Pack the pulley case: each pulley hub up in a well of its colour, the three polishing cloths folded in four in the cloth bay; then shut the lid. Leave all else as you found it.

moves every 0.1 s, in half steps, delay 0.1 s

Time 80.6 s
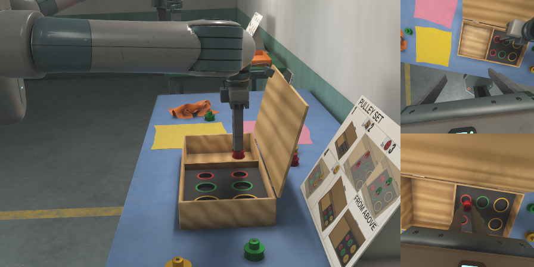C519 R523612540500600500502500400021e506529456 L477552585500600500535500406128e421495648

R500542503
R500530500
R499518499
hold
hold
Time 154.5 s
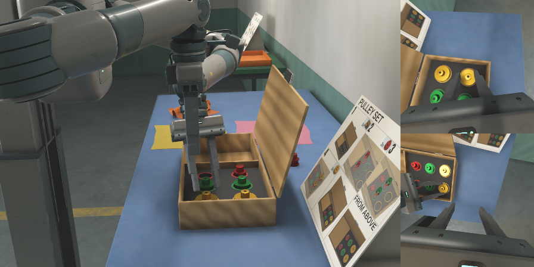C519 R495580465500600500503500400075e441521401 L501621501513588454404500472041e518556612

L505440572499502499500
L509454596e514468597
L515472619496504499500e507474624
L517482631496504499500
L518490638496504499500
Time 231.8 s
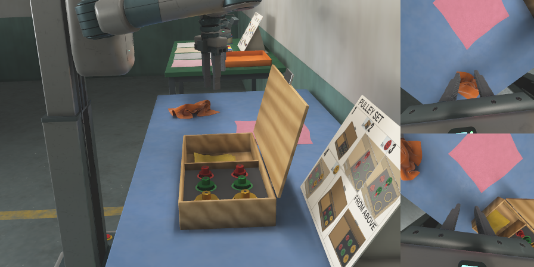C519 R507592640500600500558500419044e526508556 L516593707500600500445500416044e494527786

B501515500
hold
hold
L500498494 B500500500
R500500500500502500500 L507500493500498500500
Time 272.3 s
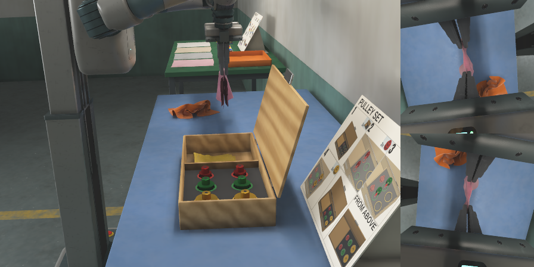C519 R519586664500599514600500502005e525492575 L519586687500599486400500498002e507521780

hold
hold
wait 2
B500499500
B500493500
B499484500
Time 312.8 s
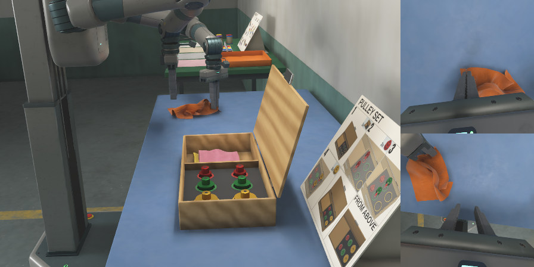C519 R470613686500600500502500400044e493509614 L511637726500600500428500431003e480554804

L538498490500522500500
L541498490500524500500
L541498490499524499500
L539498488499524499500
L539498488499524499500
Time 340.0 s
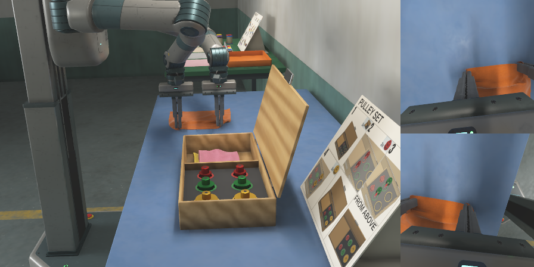C519 R473640674500600500400500498003e492528605 L514640676500600500400500497003e492556757

R497484497e500482497 L499484499
R496482496500500500510 L499480496500502500510
R491480494500500500508 L504480496500502500508
R486480497500500500516 L510480496500500500523
R479484499 L518486498
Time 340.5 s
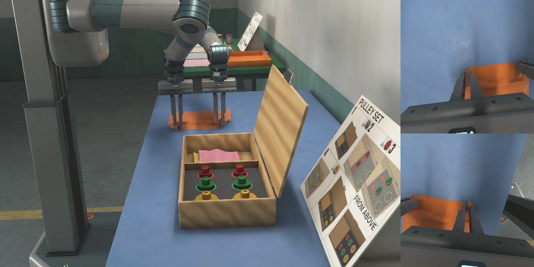C519 R473637674500600500400500498011e492525604 L514637675500600500400500498010e492554756

R473490499500500500517 L524490501500500500514
R472494500 L525494503
R475496500500500500505 L523494503500500500505
R477496500 L517496500
R483498500 L511496500
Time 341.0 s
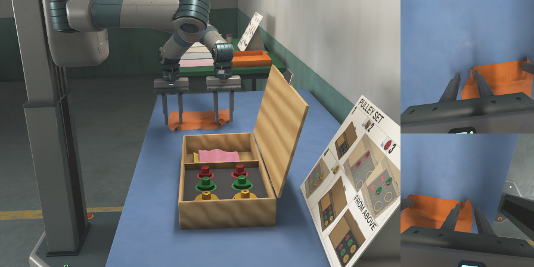C519 R469635673500600500400500498044e492525604 L519635675499600500400499498044e492553755

hold
hold
hold
hold
R499488501 L499486501
R499476501 L499474501
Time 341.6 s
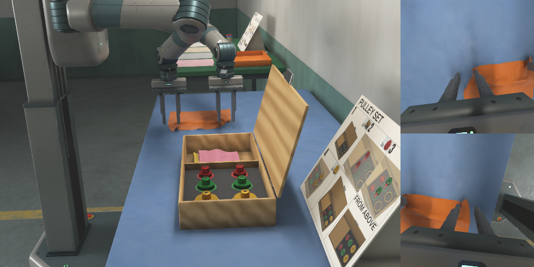C519 R467635673500600500400500498044e492526604 L521635675499600500400499498044e492553754

R499456501e499460496 L499456501
R497444503e499446499 L497444503
R497438506500494500500e497442503 L497440506500494500500
R496442510499488501500 L497442511500488500500
R497456517499474501500 L499456518500474500500
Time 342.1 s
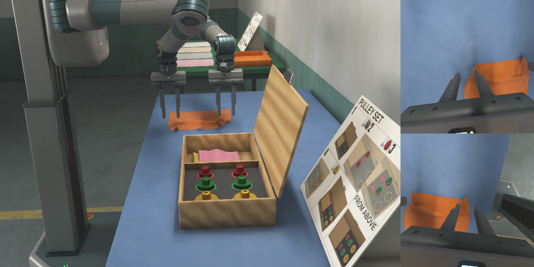C519 R467628673500600500400500497044e492519604 L521628675500600500400500497044e494549755

R497472523500464500500 L499470524500464500500e503484523
R495484528500456500500 L500484528500456500500
R495490531500452500500 L500490531500452500500
R495492531500452500500 L500492531500452500500
R495492531500452500500e507482538 L499492533500450500500
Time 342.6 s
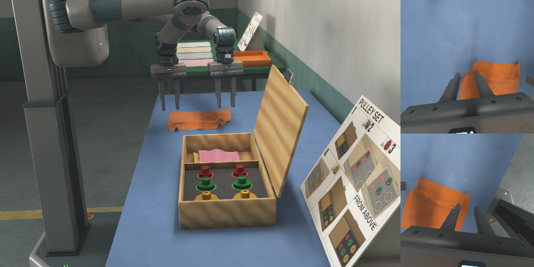C519 R466622677500600500403500474044e493512609 L521622679500600500403500474044e494546760

R495492531500452500500e506480542 L499492533500452500500
R495492531500450500500 L497490531500452500500
R495492531500450500500 L500492531500452500500
R495492531500450500500 L500492531500450500500
R495492531500452500500 L500492531500450500500
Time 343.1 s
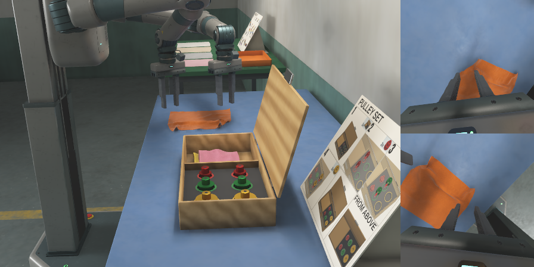C519 R466621683500600499417499444044e494509617 L521620685500600499417500444044e494546766

R495492531500452500500e503484537 L500492531501450501500
R495492531500452500500e502484538 L499492530501452501500
R495492531500450500500e502484538 L497492531500452500500
R495492531500450500500e502486535 L499492533500452500500
R495492531500450500500e500488537 L500492531500450500500
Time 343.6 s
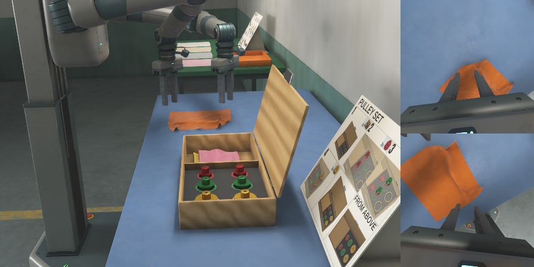C519 R465619689500600499440499420044e495506625 L521619691500600500440500420044e493547771

R495494531501452501500e499488535 L500492531500450500500
R496494530501452501500e499488530 L499492530500450500500
R496492530500452500500 L499492530500452500500
R495492528501452499500 L499492530500452500500
R495492528501456499500 L500492528500456500500
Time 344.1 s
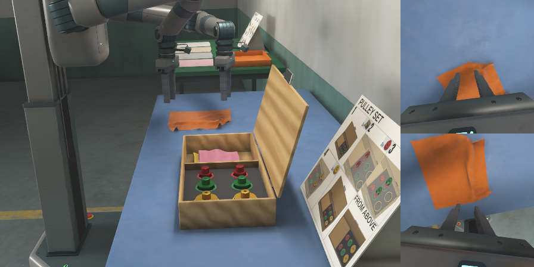C519 R465618695499600499470499405044e494503633 L522618697500600499471500404044e492548777

R496494524500460500500 L499492524500462500500e496498518
R496494518500468500500 L499494518500468500500e497496514
R496496516500474500500 L499494516500474500500
R496496510500480500500 L499496510500480500500
R497496509500486500500 L499496507500486500500
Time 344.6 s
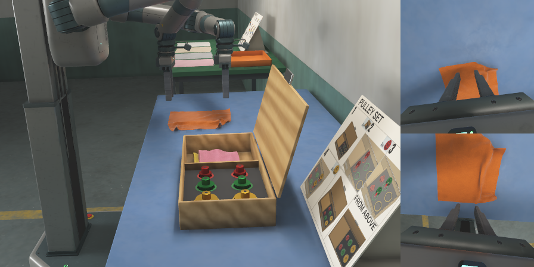C519 R464617700500600499496499400044e494501638 L522617702500600499496499400044e490548781

hold
hold
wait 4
R497500497
hold
hold
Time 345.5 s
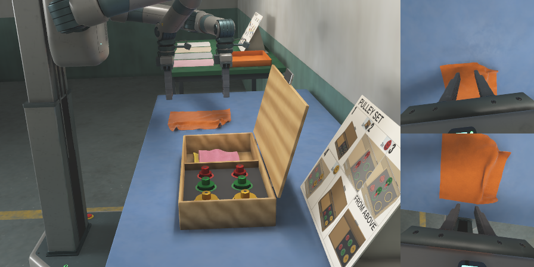C519 R464617701500600499502499400044e494501639 L522617703500600499502499400044e490548782

L497498497
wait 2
R500506497 L497506497
R501516496 L496514496
R504528493 L493528493
R507540490 L493540490
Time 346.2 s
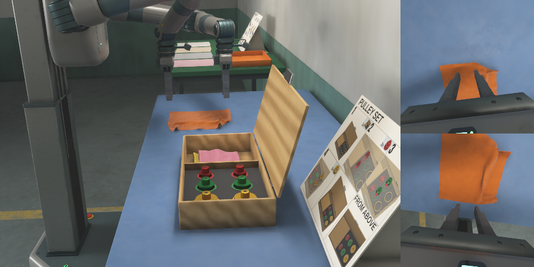C519 R464618701500600499502499400044e494502639 L522618703500600499502499400044e490548782

R510552487 L490554487
R511564486e508550494 L489564486
R508570489e508554497 L491570489
R506570491e507556501 L494570492
R501562496e506554503 L496562496
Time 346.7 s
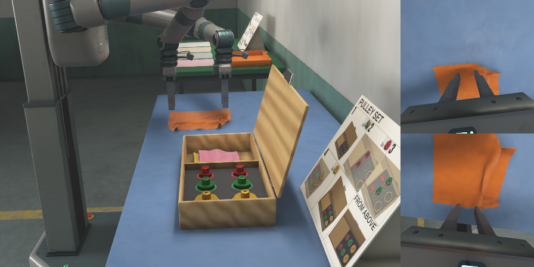C519 R466628699499600499502499400044e496510638 L521628701500600499502499400044e489555780

R500552497e504548501 L497552497
R499540499e503536503 L496538499
R496530499e503526500 L497526500
R497516500 L499516499
hold
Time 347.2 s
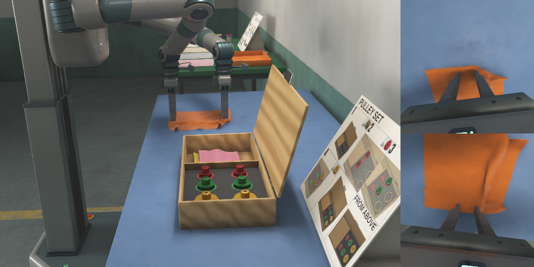C519 R467639698499600499502499400044e497519639 L520639700500600499502500400044e488560778

hold
hold
L497498500
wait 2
R499500499 L497500500
R499502499 L497504500
R499504499 L499506499
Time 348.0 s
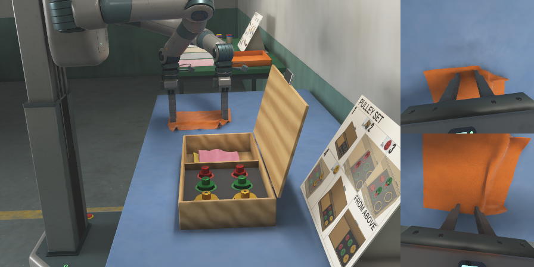C519 R467640698500600499502499400044e497520639 L520640700500600499502499400044e487561778

R499506499 L499506499
R497506500 L499506499
R497506500 L497506500
R497506500 L497508500
L497508500
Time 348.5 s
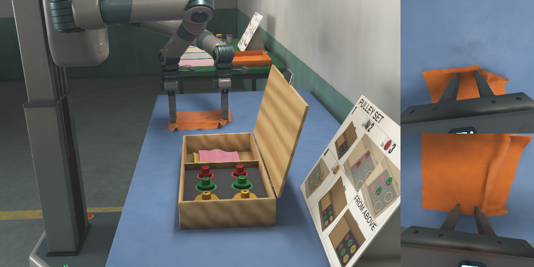C519 R467641698500600499502499400044e497521639 L520641700500600499502499400044e487561778

R499506499
R499506499500500500493 L499506501500500500493
hold
R499504499
hold
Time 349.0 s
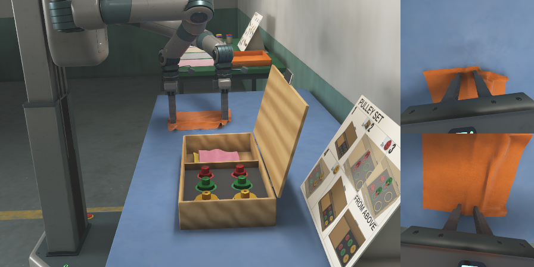C519 R467641698500600500502500400037e497522639 L520641700501600500502500400037e487562778

R499502499500500500495 L497506500501500501495
L497504500
R499504499500500500495 L497504500500500500495
hold
R499502499500500500494 L499504501500500500494
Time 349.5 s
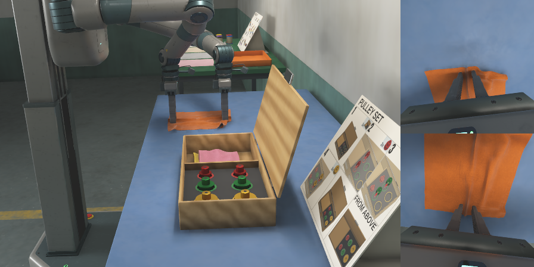C519 R467641698499600500502500400028e497522639 L520641700500600500502500400028e487562777

hold
R499502499500500500495 L497506500501500501495
hold
R499504499499500499495 L497504500500500500495
hold
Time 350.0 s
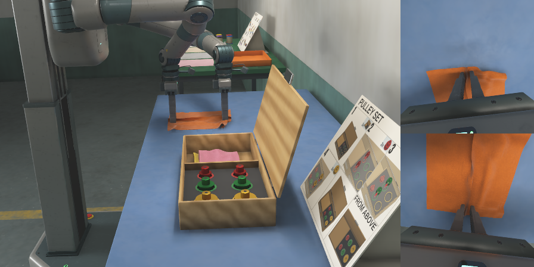C519 R467641698499600500502500400012e497522639 L520641700500600500502500400013e487562777

R499502499499500499494 L497506503499500501494
R499502499500500500494 L499506501499500501494
R500504497500500500495 L499506501501500501495
hold
L497504500
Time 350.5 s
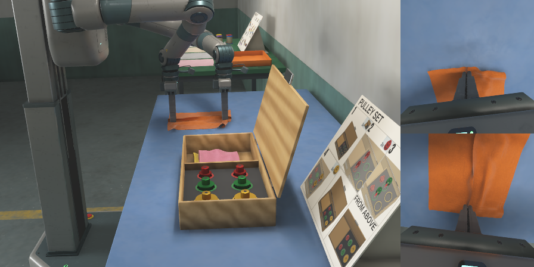C519 R467641699499600500502500400003e497522639 L520641700500600500502500400002e487562778

hold
R500502497 L497506500
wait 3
R499498499 L497500500
R499492499 L497494500
R499484499 L497486500
R497474500 L497476500
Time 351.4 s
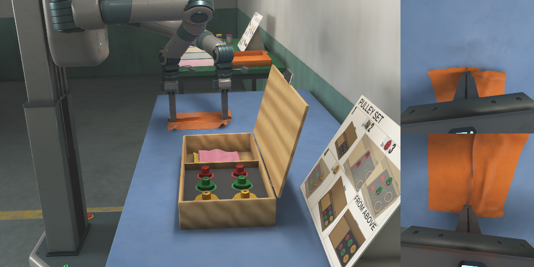C519 R467641698499600500502500400002e497521639 L520641700500600500502500400002e487562777

R497464500 L497464500
R496458501501500499500 L497456500
R496450501 L497448500
R496444501 L499444501500498500500
R496440501 L497440503
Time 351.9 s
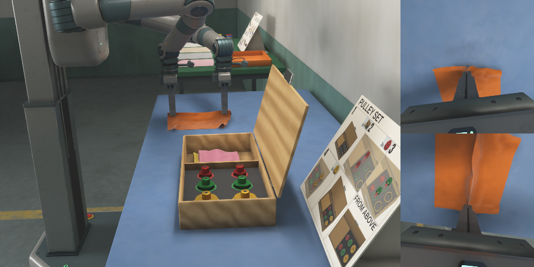C519 R467632699500600500502500400002e496514638 L520633700500600500502500400002e488558779

R494438503e493446496 L494436503
R493436501 L494436503
R494436503 L494436503
R493436504 L496436504
R494438503 L494438503e507464507
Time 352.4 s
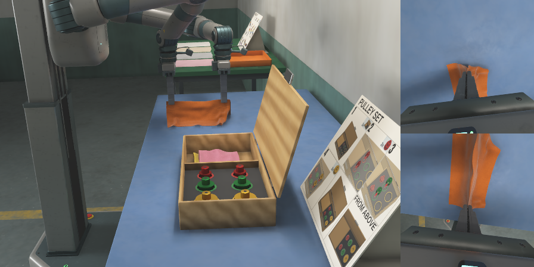C519 R466621699500600500502500400002e495506637 L520622701500600500503500400002e490553780

R494444503 L494442503
R494450503 L494448503
R494458503 L496458501
R496466501 L496466501
R497474500 L497474500
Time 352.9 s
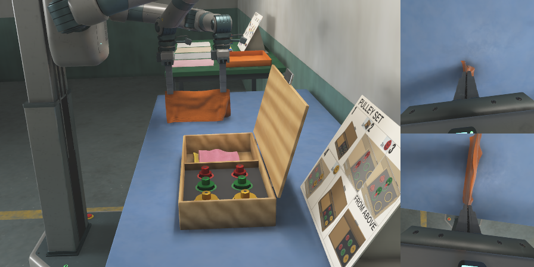C519 R465611700500600500502500400002e493497635 L519612701500600500503500400002e491546781

R497482500 L497482500
L497488500
hold
hold
R499498499
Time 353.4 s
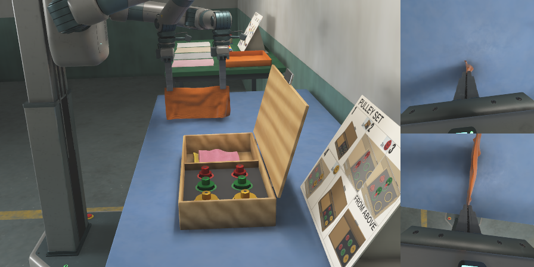C519 R465609700500600500502500400002e493495635 L519609702500600500503500400002e491545782

hold
L499498499
hold
hold
R497498500
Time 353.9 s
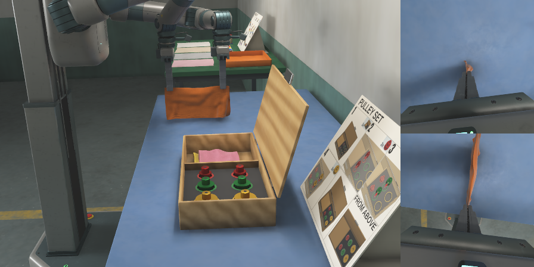C519 R465609700500600500502500400002e493495635 L519609702500600500503500400002e491545782

hold
hold
hold
hold
hold
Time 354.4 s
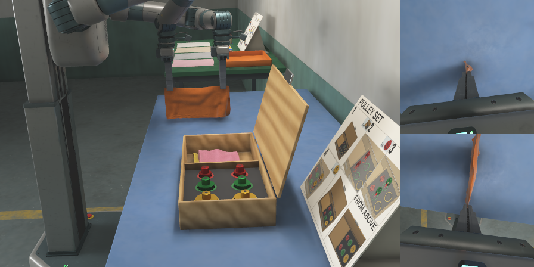C519 R465608700500600500502500400002e493495635 L519609702500600500503500400002e491545782

hold
hold
hold
hold
R499502501 L499502501
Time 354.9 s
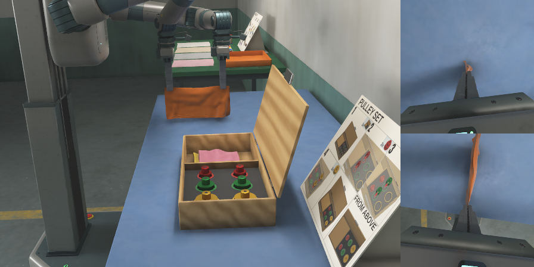C519 R465608700500600500502500400002e493495635 L519609701500600500503500400002e491545782

R497506503 L499506504
R499514507 L497512509
R497518511 L497518511
R497524514e503522525 L496524516
R496530518 L497530520
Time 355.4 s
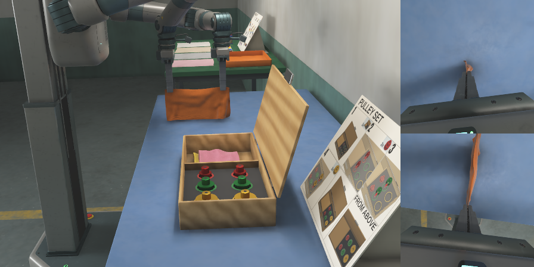C519 R465611701500600500502500400002e493496636 L519611703500600500503500400002e491546782

R497534525 L497534525
R497536531 L497536531
R498536537 L496536535
R498536540 L498536540
R496536541 L496534541
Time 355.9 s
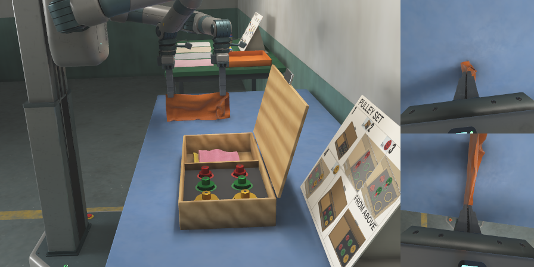C519 R465618707500600500502500400002e494502643 L519618708500600500503500400002e489549787

R498534542 L496534541
R496534541 L496534541
R498534542 L496536541
R496536541e498532545 L498534542500500500500e483512534
R496536541e496532544 L498534542e483510531
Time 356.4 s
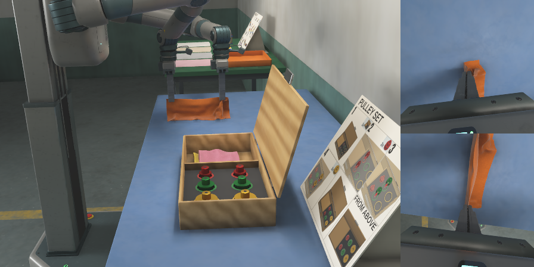C519 R465625715500600500502500400002e495509651 L519625717500600500503500400002e485553794

R499534541 L496534541
R499534541 L496536541
R498534540 L496536541
R498534540e496556530 L498534540
R496534541e499570518 L498532540
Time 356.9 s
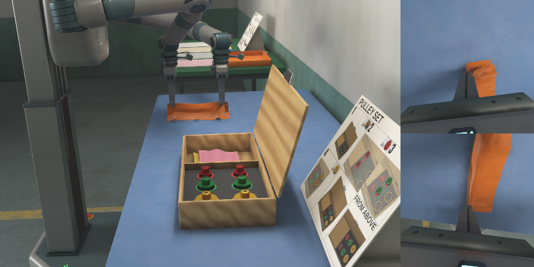C519 R465632724500600500502500400002e494515660 L518633725500600500503500400002e481556800

R496534541e497568517 L496532541e489510517
R499528538e496560518 L498528540e482510527
R498522537e495554517 L498522534
R497514531e496546510 L497516531
R497510525501500499500e496544507 L497510525
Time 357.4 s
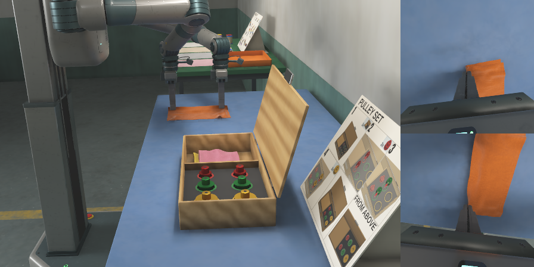C519 R465638732500600500502500400002e493527664 L518639733500600500503500400002e478558806

R497506517 L497506520
R497504511
L499500507
L497500503
hold
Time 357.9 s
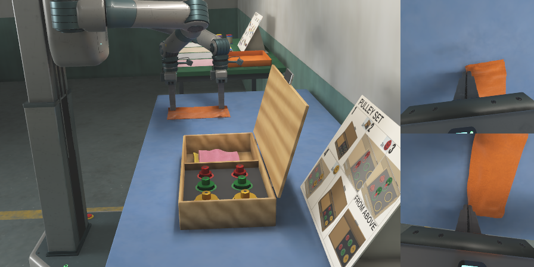C519 R464639735500600500502500400002e492532665 L518640736500600500503500400002e476558809

hold
hold
R499498499500500500526 L499498499500500500526
hold
hold
R499498499
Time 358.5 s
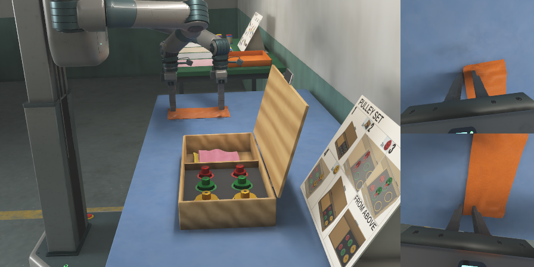C519 R464640735500600500502500400028e492532666 L518640737500600500503500400028e476558809

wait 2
R499488499 L499488499
R499476499 L499476501
R499458499 L497458503
R499448496500498500500 L497446506500502500500
R500446486500492500500 L494444509500508500500
